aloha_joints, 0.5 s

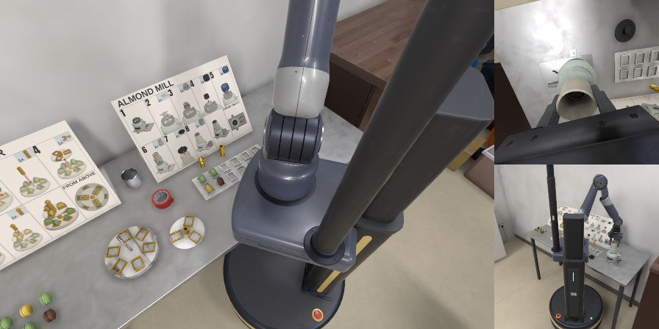R joints 85 32 114 0 34 124, 87 -330 158, 0 0 -100, 48 88 0, 57. Torso joints 575. Base. Camera 30 398 747, 20 -58 -79, -96 -29 -2
[1.485, 0.553, 1.989, -0.005, 0.597, 2.164, 0.52, 0.575, 0.000, 0.000, 0.000]

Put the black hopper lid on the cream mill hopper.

[1.484, 0.532, 1.981, -0.005, 0.635, 2.174, 0.62, 0.575, 0.000, 0.000, 0.000]
